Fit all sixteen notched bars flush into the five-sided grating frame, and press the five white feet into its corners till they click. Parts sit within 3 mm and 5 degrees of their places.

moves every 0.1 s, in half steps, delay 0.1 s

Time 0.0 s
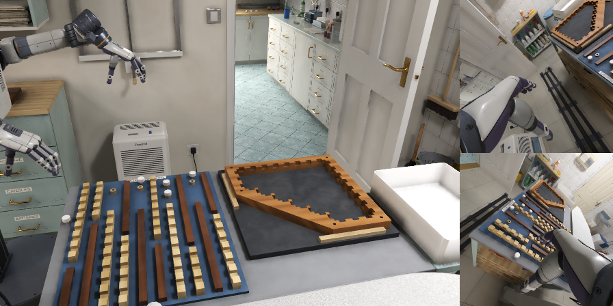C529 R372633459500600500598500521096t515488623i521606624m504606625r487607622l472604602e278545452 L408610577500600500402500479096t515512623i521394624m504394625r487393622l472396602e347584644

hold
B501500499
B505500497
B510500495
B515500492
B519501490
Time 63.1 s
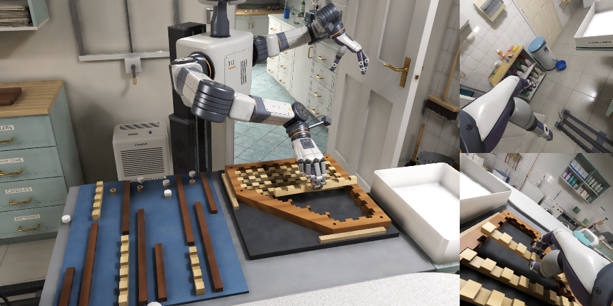C529 R565660487511596472520471406013t515534624i524562625m507562625r490542556l478541551e490593481 L616610614500600500405500531096t515512623i521394624m504394625r487393622l472396602e598591700

R500504502
R498508502498498500500
R499512504
R498510502
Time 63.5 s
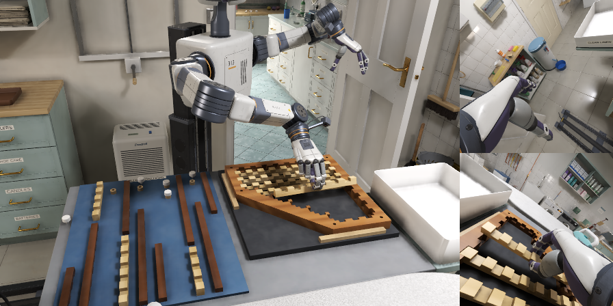C529 R565662488511595472521470407013t515534624i524562625m507562625r490542556l478541551e490594481 L616610614500600500405500531096t515512623i521394624m504394625r487393622l472396602e598591700

R500510500
R498506498
R496504499498500502500
R496504499499500504500
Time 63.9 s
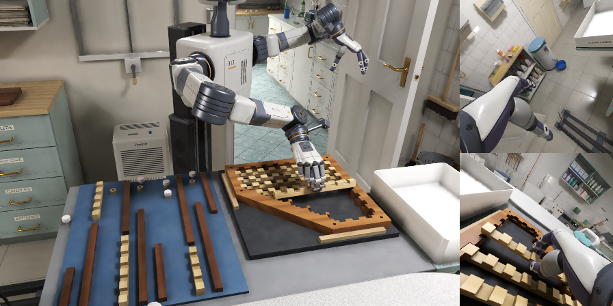C529 R564663488510595471521470407013t515534624i524562625m507562625r490542556l478541551e490595481 L616610614500600500405500531096t515512623i521394624m504394625r487393622l472396602e598591700

R498506500499500506500
R500506502499500506500
R503504504499500504500
R501502506500500502500
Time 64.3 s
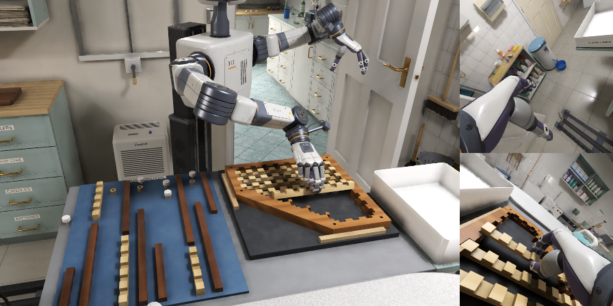C529 R564664488507595471522470407013t515534624i524562625m507562625r490542556l478541551e491595482 L616610614500600500405500531096t515512623i521394624m504394625r487393622l472396602e598591700

R499500508504500501500
R499500504514500502500
R501500496529500505500e477490494
R503502491535500507500
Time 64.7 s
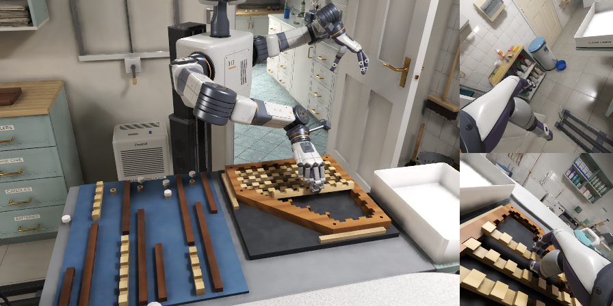C529 R564665488505597477522476406013t515535624i524563625m507563625r490542556l478541551e491595482 L616610614500600500405500531096t515512623i521394624m504394625r487393622l472396602e598591700

R502504489533500507500
R501508492525500506500
R501510496515500504500
R500512498506500501500
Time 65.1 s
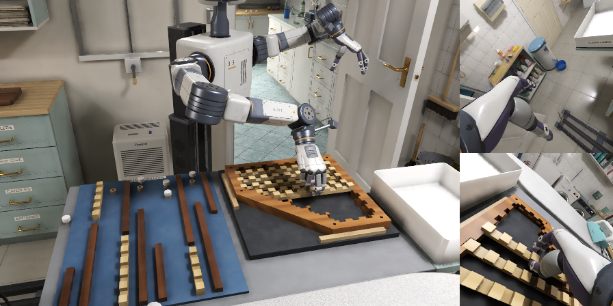C529 R564666488500600498523498403013t515535624i524563625m507563625r490542556l478542551e486594480 L616610614500600500405500531096t515512623i521394624m504394625r487393622l472396602e598591700

R500512498
R500510500
R500510500
hold
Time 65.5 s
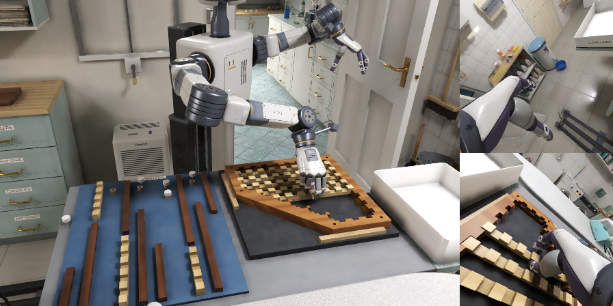C529 R564668488500600499523499403013t515535624i524563625m507562625r490542556l478542551e486595480 L616610614500600500405500531096t515512623i521394624m504394625r487393622l472396602e598591700

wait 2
Rt501512496i499493498m499492497r500501500
Rt500503499i500498499m500498499
Rt500499500i500501500m500501500r500499500
Rt500497500i500504500m500504500r500499500
Rt500497500i500504500
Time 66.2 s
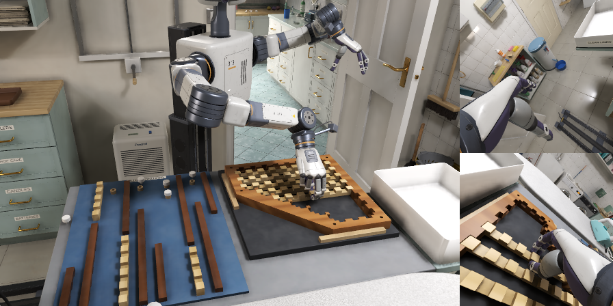C529 R564669487500600499523499403016t515533624i524564625m507564625r490542556l478541551e486596480 L616610614500600500405500531096t515512623i521394624m504394625r487393622l472396602e598591700

hold
Rt500497500i500499500r500499502l500499502
Rt500497500i500499500r500499506l500499503
Rr500499505l501498506
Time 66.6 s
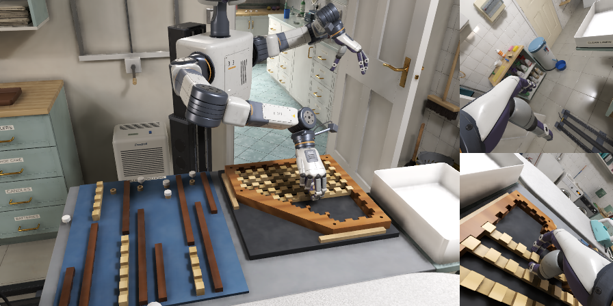C529 R564669487500600499523499403022t515530624i524566625m506566625r490541557l478541552e486596480 L616610614500600500405500531096t515512623i521394624m504394625r487393622l472396602e598591700

hold
R500494500t500498500r500500502l501499504
R500476500r500500502
R493458497
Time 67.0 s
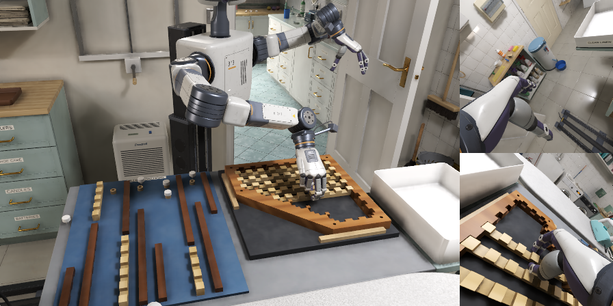C529 R564668487500600499523499403023t515528624i524566625m506566625r490540562l479539557e485595480 L616610614500600500405500531096t515512623i521394624m504394625r487393622l472396602e598591700

R473448484500510500500r500500502l500500501e467472493
R446450468500520500500r500500502l500500501e450472492
R423466451500528500500l500500501e431486489
R408484444502532500500r500500502l500500501e417496489
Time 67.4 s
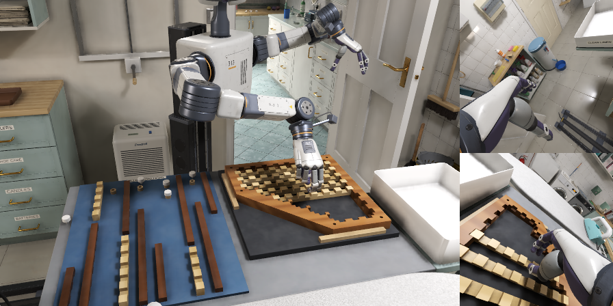C529 R559659484501600499516499401024t515527624i524566625m506566625r491540564l479539558e480591479 L616610614500600500405500531096t515512623i521394624m504394625r487393622l472396602e598591700

R403496440502534500500
R403500438500536502500
R405500440500536502500
R403500438500536502500
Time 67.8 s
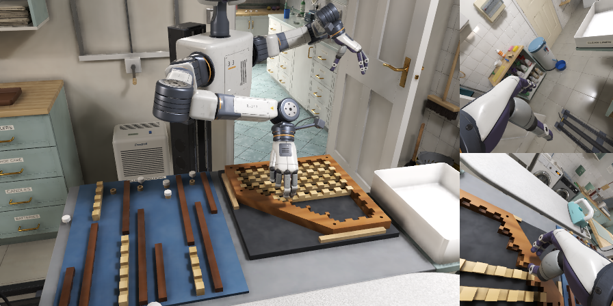C529 R538657471500600499489500401024t515527624i524566625m506566625r491540566l479539559e458592477 L616610614500600500405500531096t515512623i521394624m504394625r487393622l472396602e598591700

R403500440500534500500e422506508
R401500441500534500500
R403500440500536500500
R401500439500536502500
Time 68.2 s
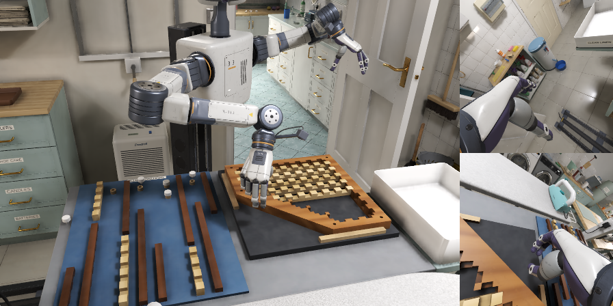C529 R518657458501600500465500406024t515527624i524566625m506566625r491540566l479539559e442595479 L616610614500600499405500531096t515512623i521394624m504394625r487393622l472396602e598591700

R403500438500536502500
R401500439500536502500
R403500438498536500500
R403500440498536500500
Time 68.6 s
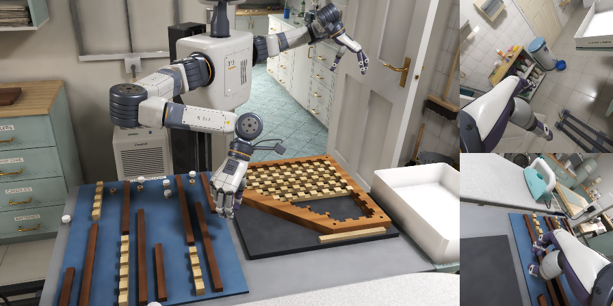C529 R500657447500600500445500416024t515527624i524566625m506566625r491540566l479539559e433597482 L616610614500600500405500531096t515512623i521394624m504394625r487393622l472396602e598591700

R403502440500534500500
R401500439500536500500
R403500440500536500500
R403500440500536502500
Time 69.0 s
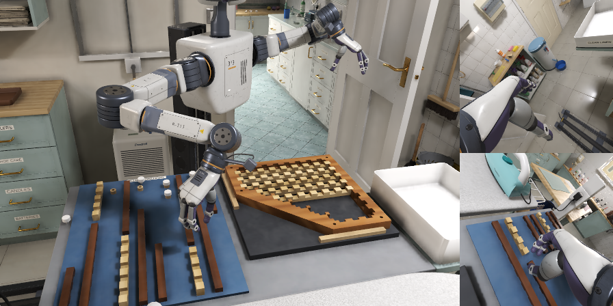C529 R478657433500600500424501435024t515527624i524566625m506566625r491540566l479539559e422600487 L616610614500600500405500531096t515512623i521394624m504394625r487393622l472396602e598591700

R403500440500534502500
R403500438498534500500
R401502439498536500500
R405508440498534500500
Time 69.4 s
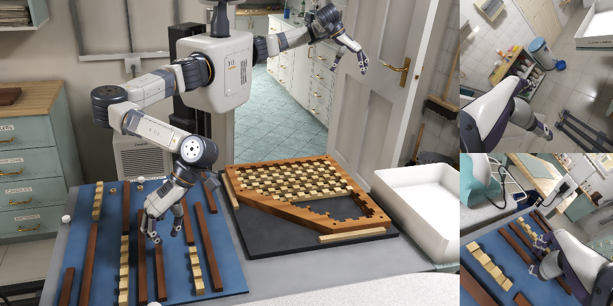C529 R458657421500600500410501456024t515527624i524566625m506566625r491540566l479539559e420600488 L616610614500600500405500531096t515512623i521394624m504394625r487393622l472396602e598591700

R412520445500532502500
R428532453500526502500
R453538469498518500500
R477538485498508500500
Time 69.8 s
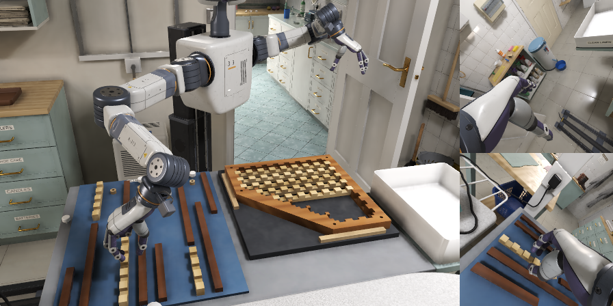C529 R441662410500600501403500475024t515527624i524566625m506566625r491540566l479539559e423601486 L616610614500600500405500531096t515512623i521394624m504394625r487393622l472396602e598591700

R491524495e508494497 Le498500500
hold
R502498500
hold
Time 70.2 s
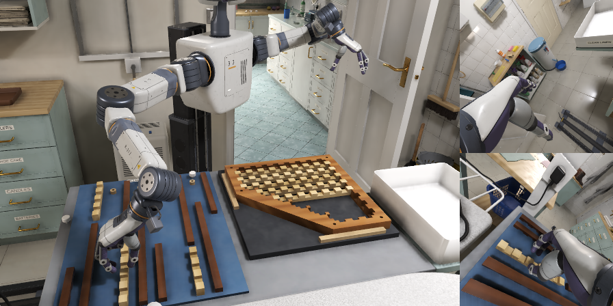C529 R439666409500600500403500477024t515527624i524566625m506566625r491540566l479539559e424600486 L616610614500600500405500531096t515512623i521394624m504394625r487393622l472396602e598591700

hold
R500508502
R501522504
R501532504
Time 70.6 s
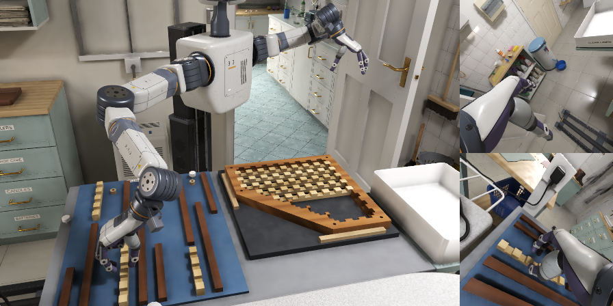C529 R440667409500600500403500477024t515527624i524566625m506566625r491540566l479539559e424600486 L616610614500600500405500531096t515512623i521394624m504394625r487393622l472396602e598591700

R502532502m500499500
R502524500t500504500i499497500m500496500
R500514500
Ri500497500m500496500
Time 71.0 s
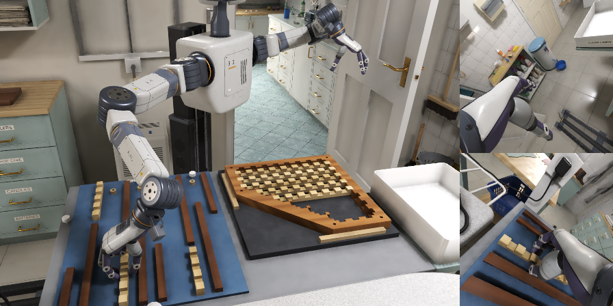C529 R440673410500600500403500477021t515529624i524564625m506564625r491540566l479539559e425601485 L616610614500600500405500531096t515512623i521394624m504394625r487393622l472396602e598591700

Rt500503500i500497500m500496500
Rt500503500i500497500
Rt500502499i499500500m500499499
Rt501510497i499497499m500496498r499500498l500500498
R500496500t502517494i499494497m499492496r500500497l501500497
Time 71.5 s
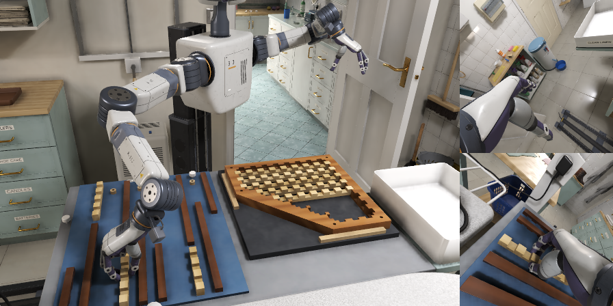C529 R440673410500600500403500477016t515531624i523562625m507562625r491540566l479539559e425601485 L616610614500600500405500531096t515512623i521394624m504394625r487393622l472396602e598591700

R500478500t502518494i499492497m499491496
R502456502i499491497m499490496r500500497l501501497
R513432508498496500500t501516495r500500497
R529420516498492502500i499492498l500500498
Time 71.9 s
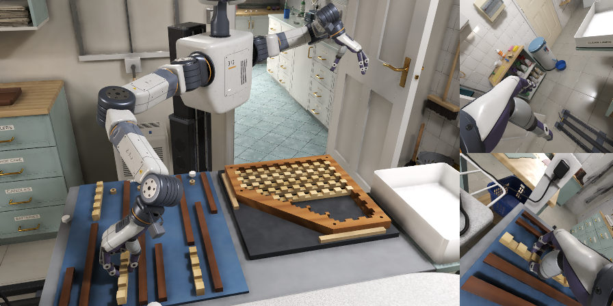C529 R440669410500600500403500477013t516533623i523562624m506561625r490540563l479539556e424600486 L616610614500600500405500531096t515512623i521394624m504394625r487393622l472396602e598591700

R557432529498482502500t501517494m500492496r500500497l500500498
R582454542497474505500
R597476549495470505500r500501497l500501498
R601490551495468505500
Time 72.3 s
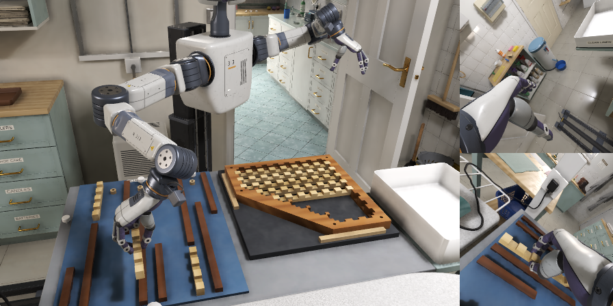C529 R453654416498600497407497464013t515533624i523561625m506561625r491540559l479540553e421600487 L616610614500600500405500531096t515512623i521394624m504394625r487393622l472396602e598591700

R604500552497466505500
R601500551497466505500r499501498l500501499
R604500552496468503500
R602500553496468503500e538486482 Le498500500
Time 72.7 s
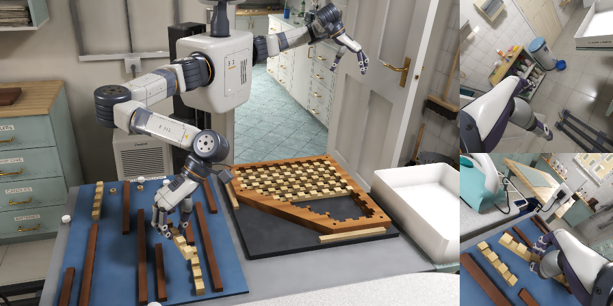C529 R471654426496600493417493445013t515533623i523561625m507561625r490541557l479541552e424599486 L616610614500600500405500531096t515512623i521394624m504394625r487393622l472396602e598591700

R602500553496466503500r500502499l500501499
R601498551494466503500
R604502552494466503500
R602502553494468503500
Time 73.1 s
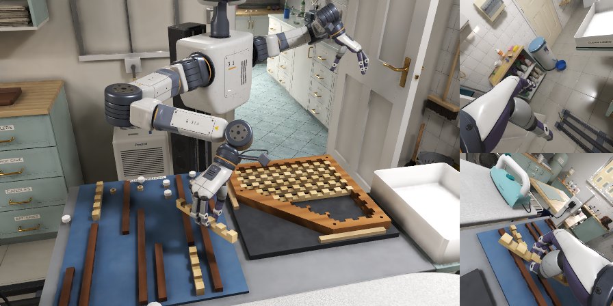C529 R494654438496599488434488426013t515533623i523561625m507561625r490543556l478542551e435596481 L616610614500600500405500531096t515512623i521394624m504394625r487393622l472396602e598591700

R602500553496468503500
R602500553496468503500e566486483
R602498553494466501500e571484487
R599500551494466501500e575488490
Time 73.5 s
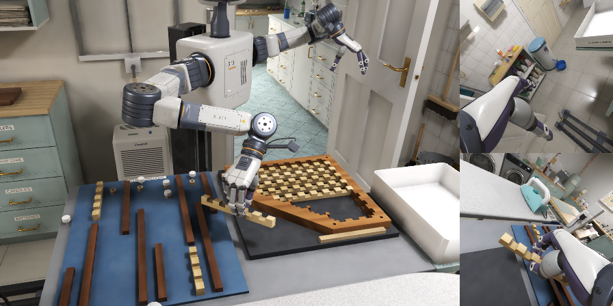C529 R515654448497599484453484413013t515533623i523561625m507561625r490543556l478542551e449594478 L616610614500600500405500531096t515512623i521394624m504394625r487393622l472396602e598591700

R602500553494466501500e574490492
R601500551494468501500e578492496
R602500553494468501500e579488500
R602500553494466501500
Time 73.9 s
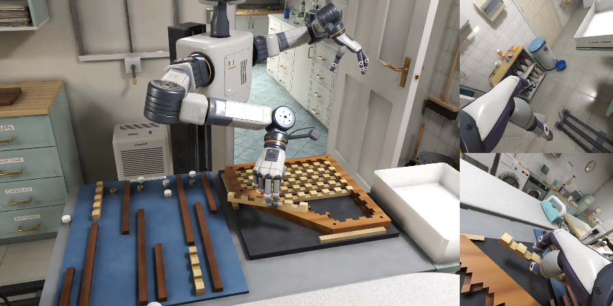C529 R536654459500598479474479406013t515533623i523561625m507561625r490543556l478542551e465592477 L616610614500600500405500531096t515512623i521394624m504394625r487393622l472396602e598591700

R600498553494466501500
R599500551494468499500
R599500551494468499500t500516495m499491497e579496516
R599504551494468499500e576492518
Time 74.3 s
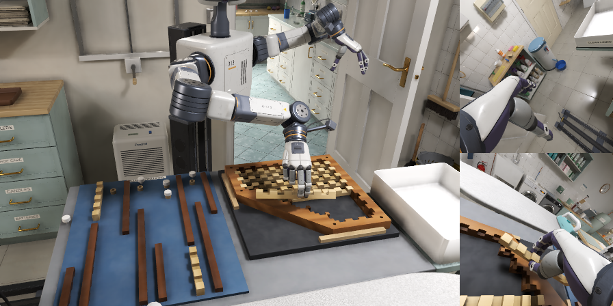C529 R557654469505597475497475403013t515533623i523561625m507561625r490543556l478542551e482591479 L616610614500600500405500531096t515512623i521394624m504394625r487393622l472396602e598591700

R593508548494468499500
R582518544494472499500
R555526528496480499500
R529528516
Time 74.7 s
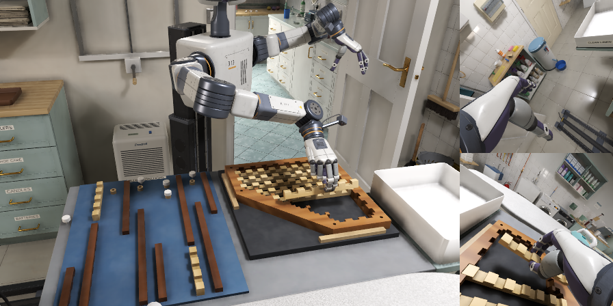C529 R575657479511596472517471406013t515533624i523561625m506561625r490543556l478542551e494592483 L616610614500600500405500531096t515512623i521394624m504394625r487393622l472396602e598591700

R509518505500496500500
R502508502
hold
hold
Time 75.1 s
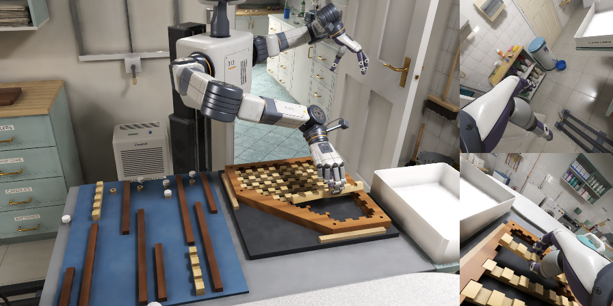C529 R577660480511595472520471406013t515533624i523561625m506561625r490543556l478542551e495594483 L616610614500600500405500531096t515512623i521394624m504394625r487393622l472396602e598591700

hold
R500502500498500500500
R500506500496500503500
R500512502497502505500
R500512502497502505500
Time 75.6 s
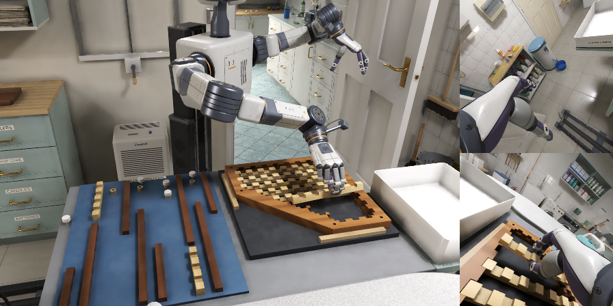C529 R577661480510595471520470407013t515533624i523561625m506561625r490543556l478542551e496594484 L616610614500600500405500531096t515512623i521394624m504394625r487393622l472396602e598591700

R500512500
R500510500498500502500
R496506499498500502500
R496504499499500504500
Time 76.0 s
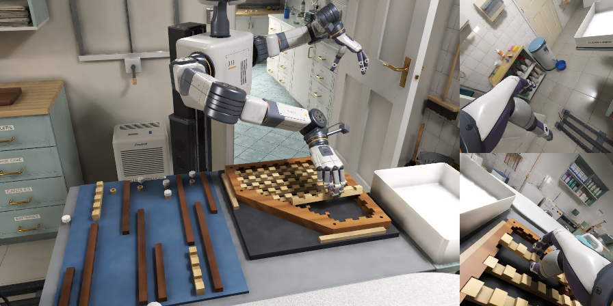C529 R577663480508595470520469407013t515533624i523561625m506561625r490543556l478542551e498595484 L616610614500600500405500531096t515512623i521394624m504394625r487393622l472396602e598591700

R498504498499500506500e509494505
R500508502497500509500
R500506502
R501504504501500504500
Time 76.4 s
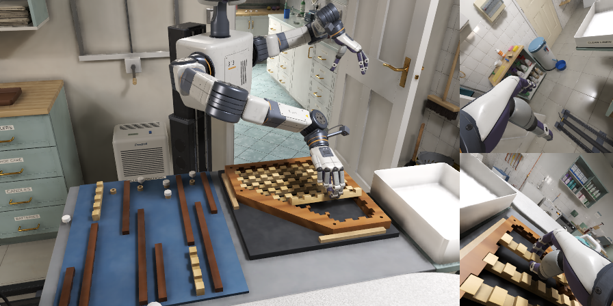C529 R577664480505595469521468408013t515533624i523561625m506561625r490543556l478542551e499595485 L616610614500600500405500531096t515512623i521394624m504394625r487393622l472396602e598591700

R499502506
R499502506509500503500
R500502500523500504500
R501502494533500507500
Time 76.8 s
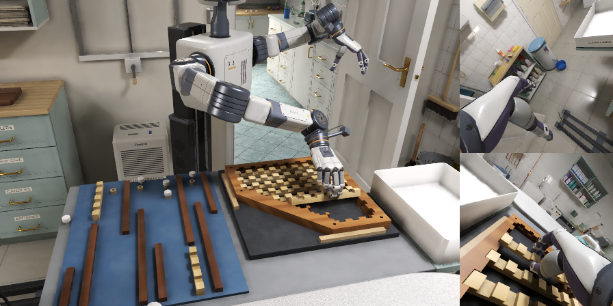C529 R576665481502596472522472406013t515534624i523561625m506561625r490543556l478542551e499595485 L616610614500600500405500531096t515512623i521394624m504394625r487393622l472396602e598591700

R503504491533500507500
R503506491529500505500
R501508494521500505500
R499510496511500502500
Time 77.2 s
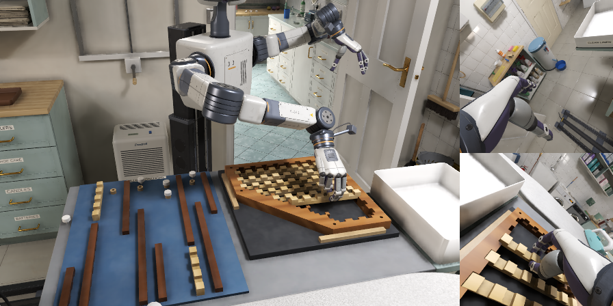C529 R577666480497600494522494403013t514533624i523561625m506561625r490543556l478542551e495596483 L616610614500600500405500531096t515512623i521394624m504394625r487393622l472396602e598591700

R500512498504500501500
R500512498
R498512500
R498508500
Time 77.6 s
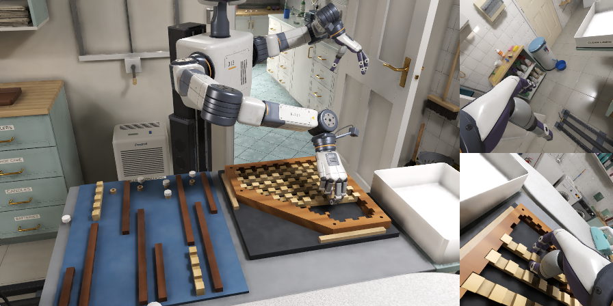C529 R577668480496600497523498403013t515533624i523561625m506561625r490543556l478542551e495597483 L616610614500600500405500531096t515512623i521394624m504394625r487393622l472396602e598591700

R498506500
Rm500490495
hold
hold
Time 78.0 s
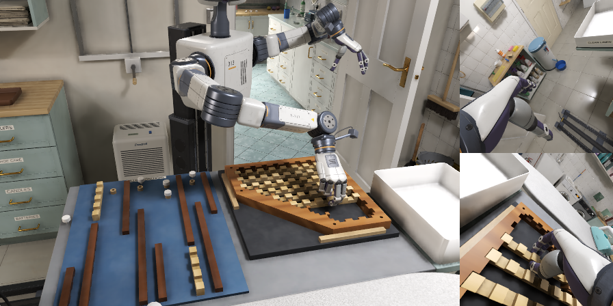C529 R577669480497600497523498403014t515532624i524562625m506562625r490543556l478542551e495597483 L616610614500600500405500531096t515512623i521394624m504394625r487393622l472396602e598591700

Rt500508498i500496499m499495498
Rt499500500i500501500m499500500
R500500500t500498500i500502500m500502500
Rt500497500i500504500m500504500e502492502
hold
Rt500498500i500501500
Rt500498500m500502500r500498504l500498503
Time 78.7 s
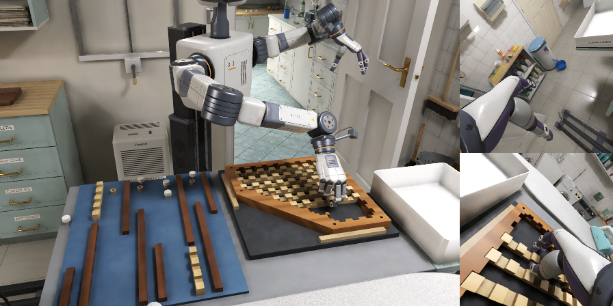C529 R576669480496600497523498403021t515530624i524565625m506565625r490543556l478542551e496596483 L616610614500600500405500531096t515512623i521394624m504394625r487393622l472396602e598591700

Ri500501500m500501500r500499503l500499503
Ri500501500r500499503l500500503
R500498500r500500502l500500502
R500488500
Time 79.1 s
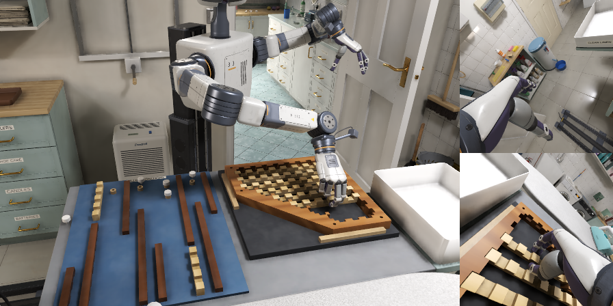C529 R576669480496600497523498403022t514529624i524566625m506566625r490542559l478541554e496596483 L616610614500600500405500531096t515512623i521394624m504394625r487393622l472396602e598591700

R500468500r500500502
R483452497500504500500r500499503l500500501
R454444489500512500500t501499500r500498503l500500502
R422452482500520498500r500498503
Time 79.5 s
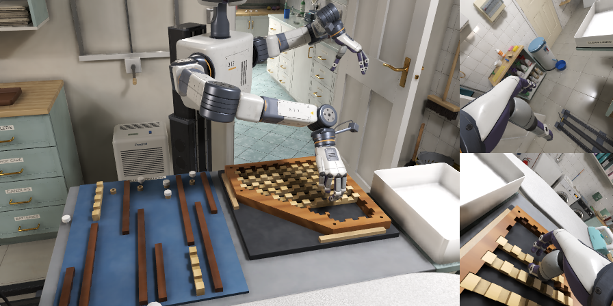C529 R573661479496600497519498402023t515528624i524566625m506566625r490541563l478541556e491593482 L616610614500600500405500531096t515512623i521394624m504394625r487393622l472396602e598591700

R399474478502526498500r500500502e420482478
R387490476502530500500r500500502l501498503
R382498474502530502500
R383502476500530502500r500500501l501500501
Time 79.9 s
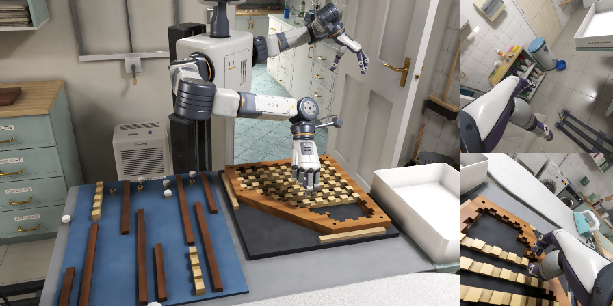C529 R551657474497600498500498400024t515527624i524566625m506566625r490540565l478539559e474591478 L616610614500600500405500531096t515512623i521394624m504394625r487393622l472396602e598591700

R383502480500530500500l501500501
R384500482500532500500e407506499
R382500484500532500500e406506505
R381500489500532500500e405510511
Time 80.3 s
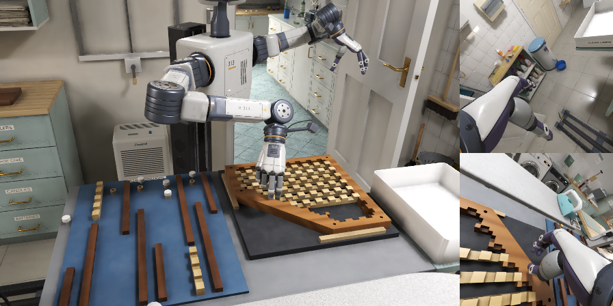C529 R530657470498600499480498402024t515527624i524566625m506566625r490540566l479539559e459593477 L616610614500600500405500531096t515512623i521394624m504394625r487393622l472396602e598591700

R381502491500530500500
R381502493502530500500
R380500495502532502500
R382500498500530502500
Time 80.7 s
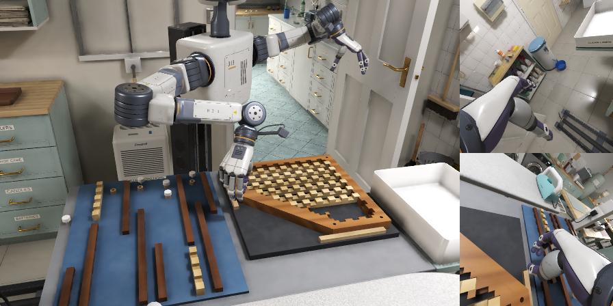C529 R502657469498600500457499410024t515527624i524566625m506566625r490540566l479539560e433597482 L616610614500600500405500531096t515512623i521394624m504394625r487393622l472396602e598591700

R383500502500530500500
R381500505500532500500
R382500507500532500500
R380502509500530500500e405534576
